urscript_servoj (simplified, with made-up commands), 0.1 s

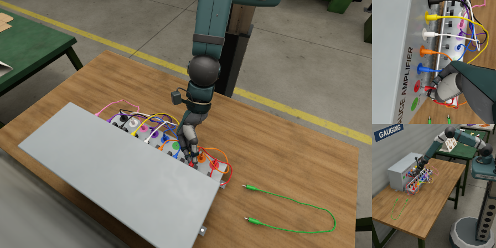R joints -6 61 86 1 138, 747 81 984, 76 48 -44, -13 -55 -83, 1, tips 15 36 124, 16 59 126, 7 44 65. Torso joints 829. Camera 929 135 1447, -51 -20 -83, -35 94 -1
servoj([-0.1015, 1.0679, 1.5013, 0.0158, 2.4112])
rq_move(252)
set_thumb([0.015, 0.036, 0.124])
set_index([0.016, 0.059, 0.126])
set_middle([0.007, 0.044, 0.065])
set_torso([0.829])

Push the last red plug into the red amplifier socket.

servoj([-0.0973, 1.0764, 1.4552, 0.0809, 2.4209])
rq_move(255)
set_thumb([0.017, 0.042, 0.122])
set_index([0.016, 0.053, 0.124])
